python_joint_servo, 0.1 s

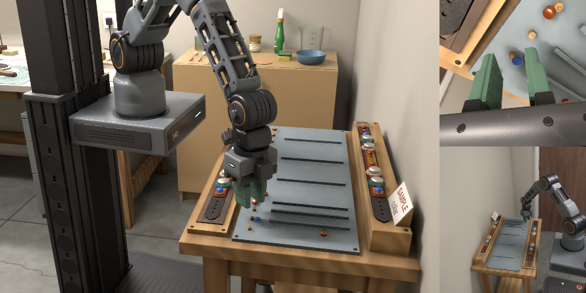R joints 36 42 97 0 41 -1, 449 -287 49, -1 0 -100, 57 82 0, 27. Torso joints 526. Base. Camera 654 -1089 528, -29 87 -41, 95 32 -1
arm.servo_j([0.635, 0.740, 1.691, 0.001, 0.718, -0.023])
arm.gripper.move(0.027)
torso.move(0.526)
base.move(0.000, 0.000, 0.000)

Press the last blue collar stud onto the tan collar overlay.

arm.servo_j([0.633, 0.800, 1.617, 0.001, 0.719, -0.292])
